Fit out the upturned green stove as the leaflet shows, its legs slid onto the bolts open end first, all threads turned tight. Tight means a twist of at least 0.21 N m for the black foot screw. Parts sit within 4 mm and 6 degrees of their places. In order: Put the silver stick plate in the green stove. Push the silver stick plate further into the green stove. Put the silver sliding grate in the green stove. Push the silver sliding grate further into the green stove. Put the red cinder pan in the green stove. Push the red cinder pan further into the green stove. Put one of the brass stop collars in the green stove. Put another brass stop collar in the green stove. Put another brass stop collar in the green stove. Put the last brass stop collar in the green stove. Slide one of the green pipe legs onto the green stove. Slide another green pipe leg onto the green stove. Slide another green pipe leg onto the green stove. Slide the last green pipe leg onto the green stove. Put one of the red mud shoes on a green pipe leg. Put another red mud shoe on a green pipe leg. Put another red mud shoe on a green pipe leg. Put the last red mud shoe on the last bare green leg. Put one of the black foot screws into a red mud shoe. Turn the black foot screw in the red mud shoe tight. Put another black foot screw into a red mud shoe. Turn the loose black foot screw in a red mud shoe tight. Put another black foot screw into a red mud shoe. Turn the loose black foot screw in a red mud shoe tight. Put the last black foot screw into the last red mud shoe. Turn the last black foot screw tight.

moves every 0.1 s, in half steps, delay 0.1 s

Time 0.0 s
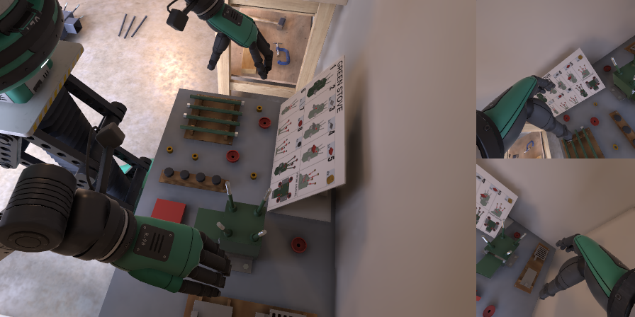C561 R484618273501600499599499483096t515488623i521606624m504606625r487607622l472604602e390615259 L503623373500600500401501517095t515512623i521394624m504394625r487393622l472396602e458613451

hold
R496520500
R490554498
R484588496
R478610495
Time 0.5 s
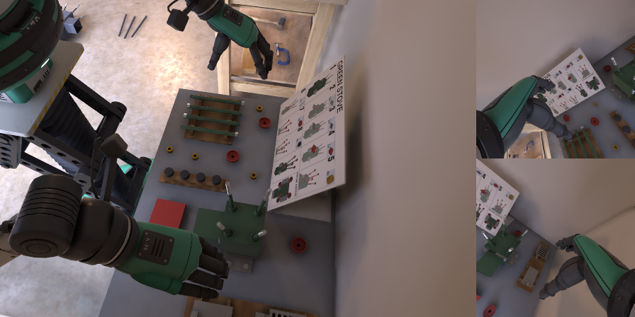C561 R483629273500600500599499483096t515488623i521606624m504606625r487607622l472604602e384619260 L504623373500600500401501517095t515512623i521394624m504394625r487393622l472396602e458613451

R476622495
R476624495
R476624495
R476624497
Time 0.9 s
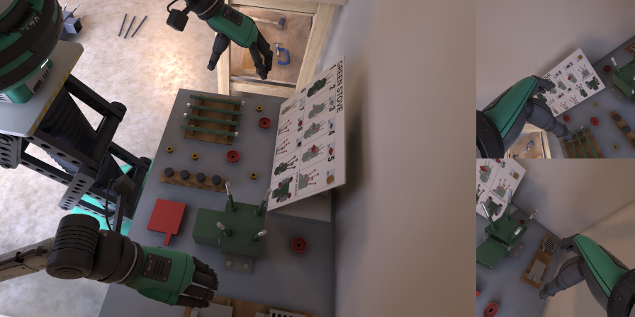C561 R478656272501600500599499484096t515488623i521606624m504606625r487607622l472604602e371626266 L503623373500600500401501517095t515512623i521394624m504394625r487393622l472396602e458613451

R476624497
R476622497
R480610497500500500500
R482594499
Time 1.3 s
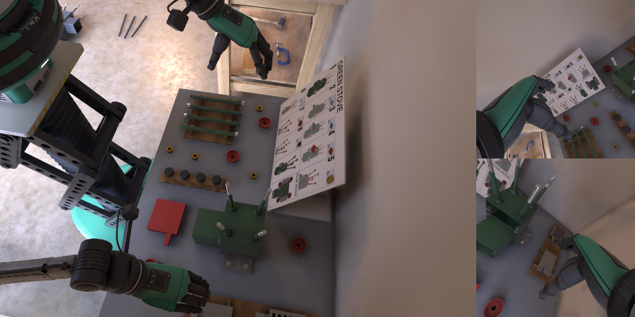C561 R473682271500600500599500484096t515488623i521606624m504606625r487607622l472604602e364631272 L503623373501600500401501517095t515512623i521394624m504394625r487393622l472396602e458613451

R488562498
R496526500
R500504500
hold
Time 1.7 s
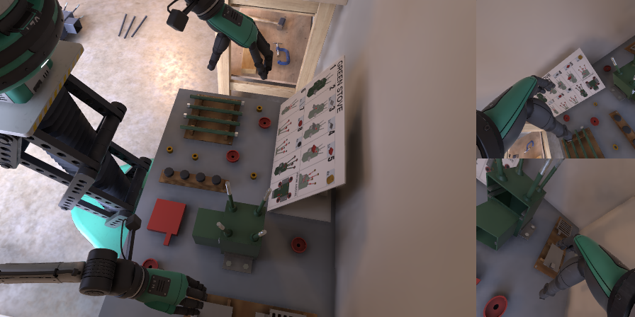C561 R471690270500600500599500484096t515488623i521606624m504606625r487607622l472604602e363633274 L503623373501600500401501517095t515512623i521394624m504394625r487393622l472396602e458613451

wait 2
Re500504506
Re501520524
Re501534542
Re503540552
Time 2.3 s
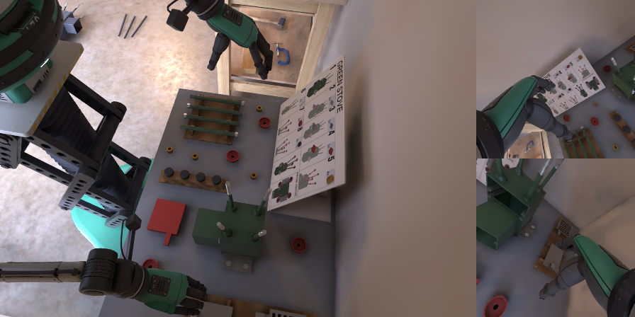C561 R471690270500600500599500484096t515488623i521606624m504606625r487607622l472604602e363637279 L503623373501600500401501517095t515512623i521394624m504394625r487393622l472396602e458613451

R500498500e508538556
Re510534556
Re509522538
hold
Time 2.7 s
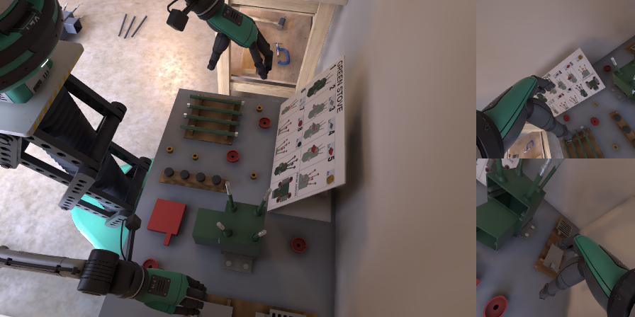C561 R471690270500600500599500484096t515488623i521606624m504606625r487607622l472604602e364644289 L503623373501600500401501517095t515512623i521394624m504394625r487393622l472396602e458613451

hold
hold
B501498500
B508491500
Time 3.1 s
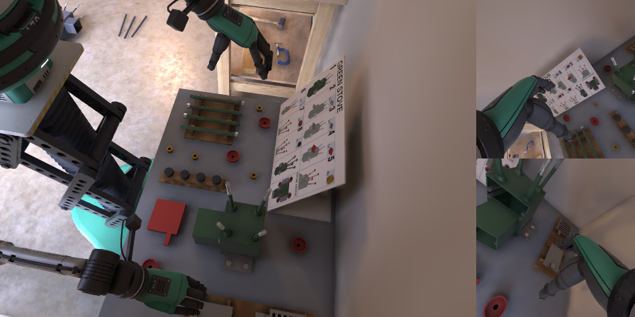C561 R471690270500600500599500484096t515488623i521606624m504606625r487607622l472604602e364644289 L503623373501600500401501517095t515512623i521394624m504394625r487393622l472396602e458613451

B517480500
B523472500
B523472500
B517479500
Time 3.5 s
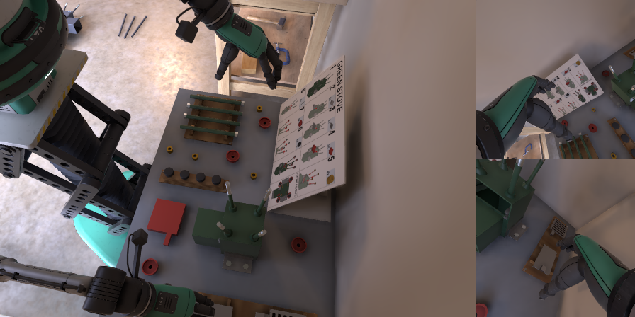C561 R480691256500600500599500484096t515488623i521606624m504606625r487607622l472604602e371644278 L512623358500600500401500517095t515512623i521394624m504394625r487393622l472396602e465613439

R496496504500500500500
hold
R490486516
hold
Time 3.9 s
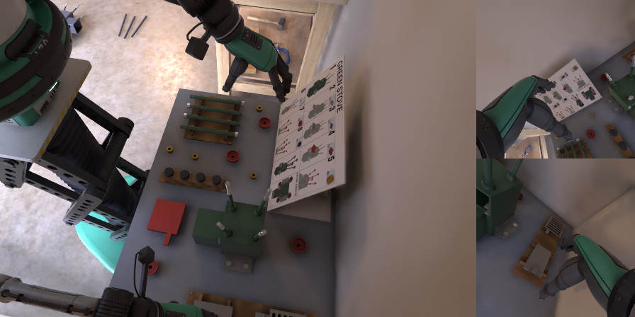C561 R479690257500600499599500484096t515488623i521606624m504606625r487607622l472604602e372644275 L511622360501600499401501517095t515512623i521394624m504394625r487393622l472396602e466613437

hold
hold
hold
R498496504
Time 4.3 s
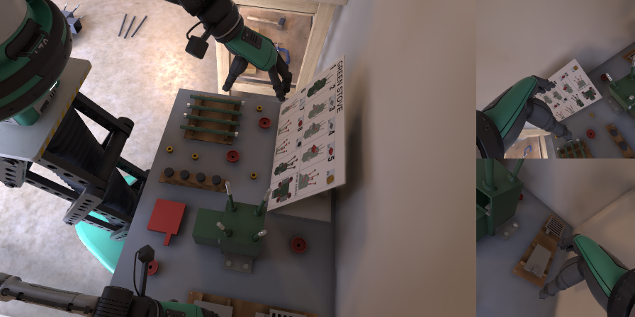C561 R480691255500600500599500484096t515488623i521606624m504606625r487607622l472604602e372644275 L512623358500600500401500517095t515512623i521394624m504394625r487393622l472396602e466613437

hold
hold
hold
Ri499500500m500490500r500497501
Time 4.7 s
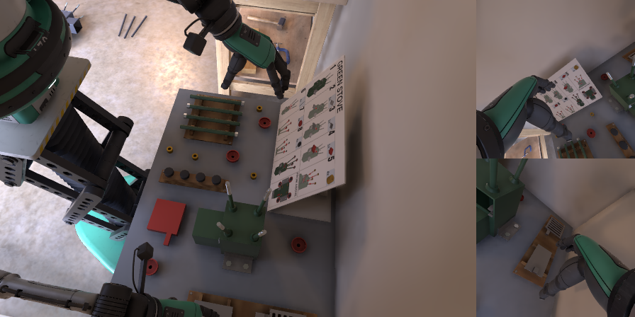C561 R479690256500600500599500484096t515488623i521606624m504606625r487607622l472604602e372644275 L512623359501600500401501517095t515512623i521394624m504394625r487393622l472396602e466613437

Ri497500500m500466493r500476499l501488505
Ri495500500m501445471r501442481l505457504
Ri495500500m502451457r502440455l507437480
Rm502473462r502462451l505450456
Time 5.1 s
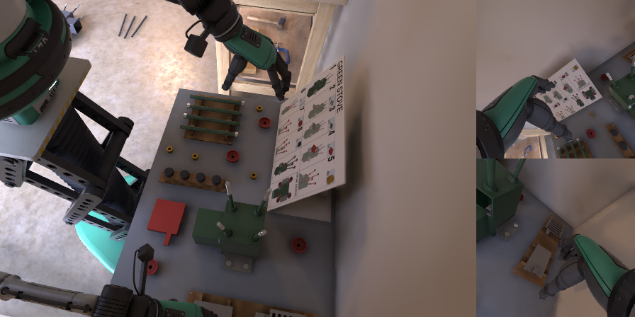C561 R480690256500600500599500484075t515488623i517605624m505551599r488550603l476560605e372644275 L512623359501600500401501517095t515512623i521394624m504394625r487393622l472396602e466613437

Rm501492480l503478458
Rm501497492r501499489
Rm500500494r501500497
Rr501500498l501500498
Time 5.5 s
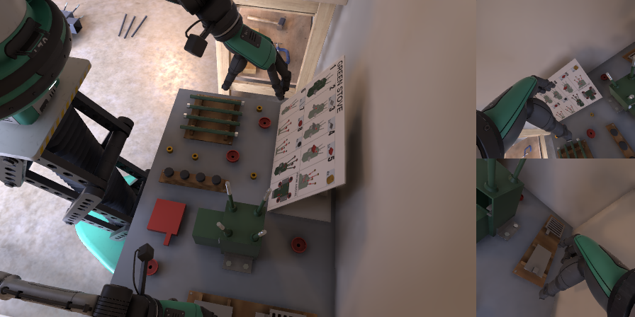C561 R480690256500600500599500484071t515488623i515605624m506543577r490539571l479538563e372644275 L512623359500600500401501517095t515512623i521394624m504394625r487393622l472396602e466613437

Rr500500498l500500498
R500506500t500503501i500492502r500501496l500501497 L498506500498502498500t500498501i500502501m500503500r500503500l500502501
R500548502t500508502i500486502 L496536500492510486500t500492501i500508501m500508500r500509500l500506503
R500588504t500511501i500484497 L490572500483518472500t500489501i500511501m500512500r500512500l500508504
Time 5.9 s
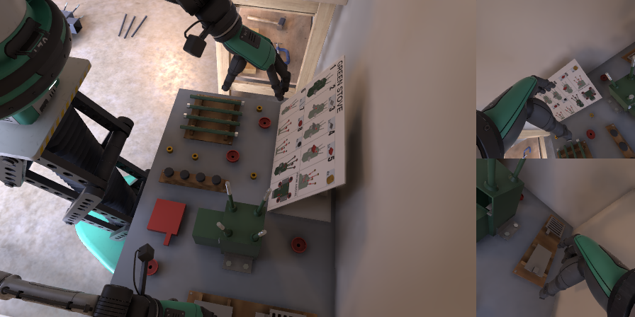C561 R480695256500600500599500484065t515491624i515598625m506544574r490540567l479539560e373644276 L512626358505600497402505520095t515509624i521398625m504397625r488397622l472398604e464615440

R498596504t500512500i500488493 L480602501475526461500t500488500i500513500m500512500r500512500
R498578504t500509498i500490487 L470618499471532453500t500488500i500511500m500512500r500512500l500505502
R500546502t500509493i501489486 L460620497471534451500t500495500i500502500m500501500r500506500l501506503
Rt500512486i501489490 L456614495471534453500t500497500i500501500m500501500r500501500l501509503e392528563
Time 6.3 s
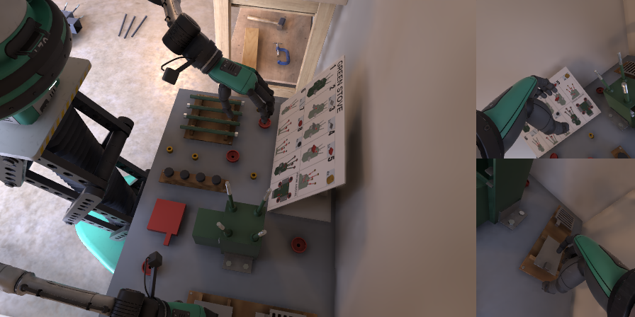C561 R480711257500600500599500484042t515505622i515580613m506544574r490540566l479539560e375646279 L507649357533591474416541536068t515495624i521411626m504411625r488412622l472406607e442625459

Rt500511484i501491495 L458598493475530463500t500496500i500504500m500505500r500503500
Rt500511489i500498499 L462578493481524471500t500485500i500507500m500505500r500504500
R500500500t500507496i500498499 L468562493483518474500t500499500i500501500m500501500r500501500
Rt500498500i500499500 L470556491483518476500t500499500i500501500m500501500r500501500
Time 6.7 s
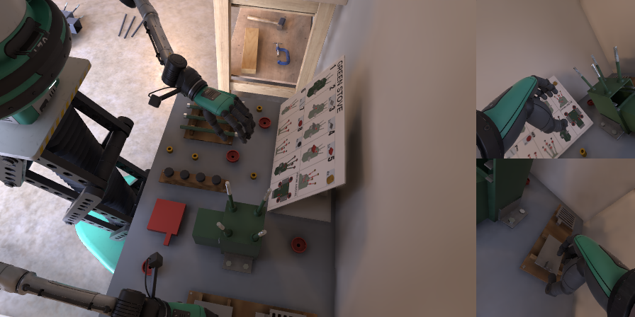C561 R480711256500600500599500484024t516519607i516573608m506544574r490540566l479539560e375646279 L500665354546575453436565541056t515486624i521415626m504413625r488414622l473413610e423633462

Rt501502499i500498500 L472550489483516478500t500505500m500502500r500501500
Rt501504499 L472552497490512484500e322580359
Rt500502499i500499500 L472556507496510488500t500501500e352548346
Rt500502499i500497499 L474544501492510486500e408522375
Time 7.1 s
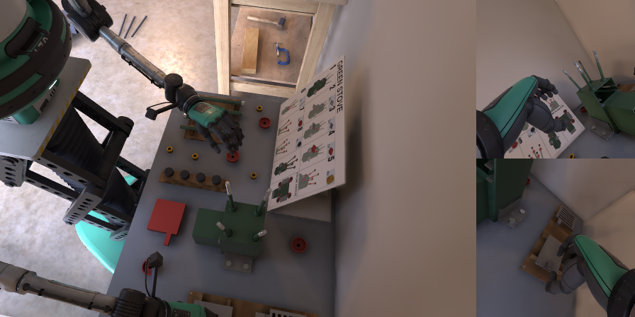C561 R480711256500600500599500484021t516521607i517571608m506544574r490540566l479539560e375646279 L494675353550564441451577541060t515491624i521415625m504415625r488415622l473413610e390648437

Rt501510497i502489496m500500498r500500498l500500498 L476540495490510486500e458508421
Rt501502500i500501500m500500501r499500500l500500499 L480536495490510486500e487504454
Ri499503501m500500501 L476538493489512482500e503504472
Ri499506502r500500501l500500501 L464552489483518476500e524508483
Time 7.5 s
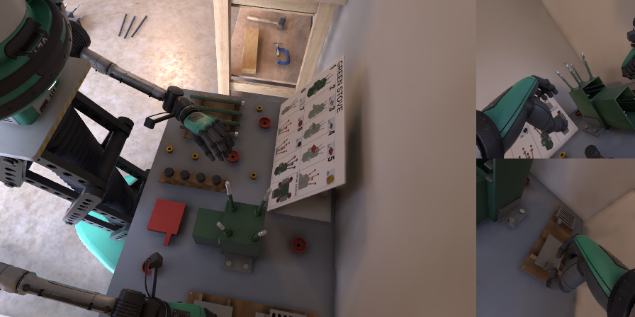C561 R480711257500600500599500484018t517524606i517569607m506544574r490540566l479539559e375646279 L488685351552550431466586538060t515491624i521415625m504415625r488415622l473413610e385650424

L462556489483518474500e538510495
L478532495490510484500
L494510498
hold
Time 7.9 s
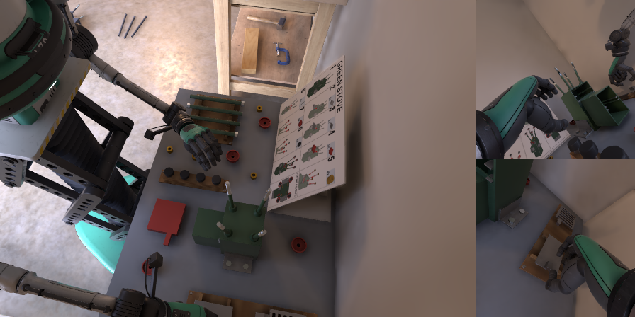C561 R480711256500600500599500484019t517523607i517570608m506544574r490540566l478539560e375646279 L484691350552540425477592533060t515491624i521415626m504415625r488415622l473413610e390651423

hold
hold
R498514500
R498530498
R498534500
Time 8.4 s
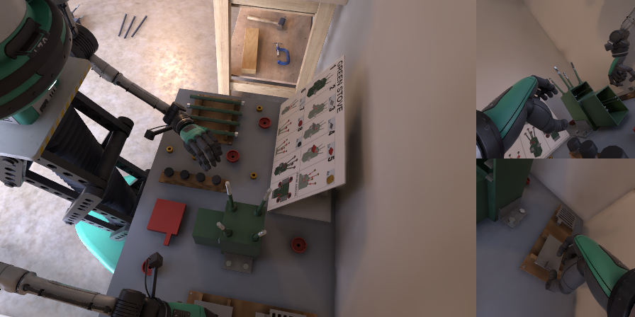C561 R479714256500600500599500484019t517523607i517570608m506544574r490540566l478539560e376646279 L484691350552541425477591534060t515491624i521415626m504415625r488415622l473413610e390651423

R500530500
R500518500
hold
hold
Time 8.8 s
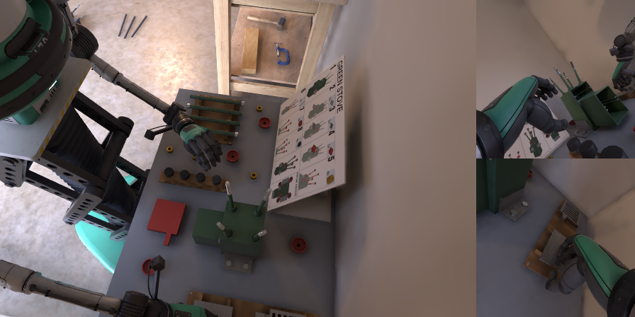C561 R479719256500600500599500484019t517523607i517570608m506544574r490540566l478539560e377647280 L484691350551541425477591534060t515491624i521415626m504415625r488415622l473413610e390651423

Rt500503500i500497500
Rt500505500i500495500
hold
Rt500503500i500495500
Rt500502500i500495500
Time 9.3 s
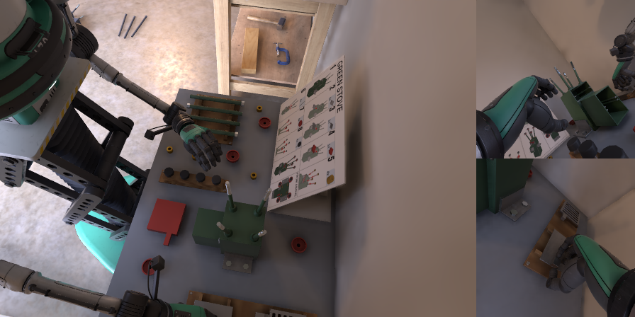C561 R479719256500600500599500484013t517527607i517566608m506544574r490540566l478539560e377647280 L484691350551541425477591534060t515491624i521415626m504415625r488415622l473413610e390651423

Rt500502500i500495500
Rt500502500i500495500
Rt500503500i500495500
Rt500504500i500499500
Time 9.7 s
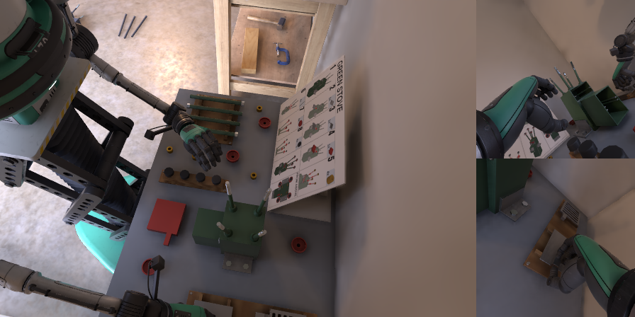C561 R479719256500600500599500484007t517530607i518561608m506544574r490540566l478539560e377647280 L484691350551541425477591534060t515491624i521415625m504415625r488415622l473413610e390651423

Rt500504500
Rt501503498i501495497m500500499r500500499
Rt502512493i503485492m500500497r500500497l501500498
Rt503519488i505479486
Rt503522486i505478485m500500497r500500497l501500497
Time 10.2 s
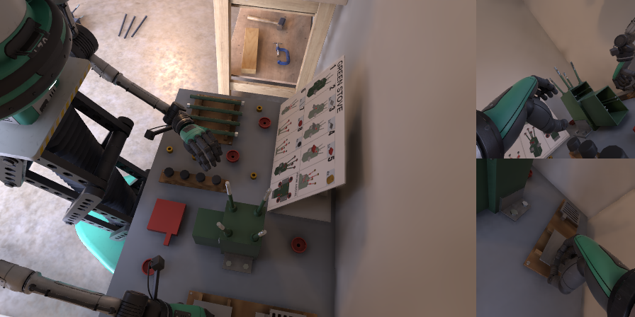C561 R479719256500600500599500484004t518532606i518559608m506544572r490540564l479539558e377647280 L484691350551541425477591534060t515491624i521415626m504415625r488415622l473413610e390651423

Rt503524485i505477484m500500497r500500497
Rm500500497r500500497l501500497
Rm500500497r500500497
Rm500500497r500500497l500500498
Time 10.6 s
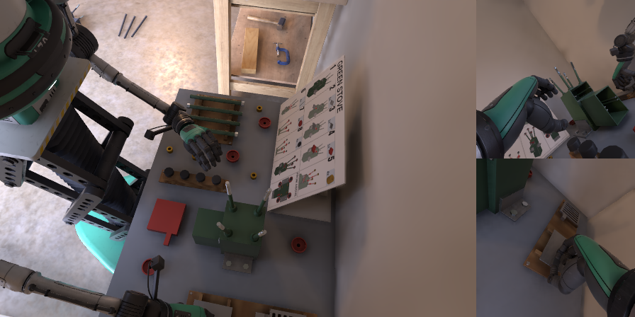C561 R479719256500600500599500484004t518533607i519559609m506544568r490540560l480539555e377647280 L484691350551541425477591534060t515491624i521415626m504415625r488415622l473413610e390651423

Rm500500497l500500498
Ri505477483r500501498l502498504
Rl502498504
Rm500500499l502498504
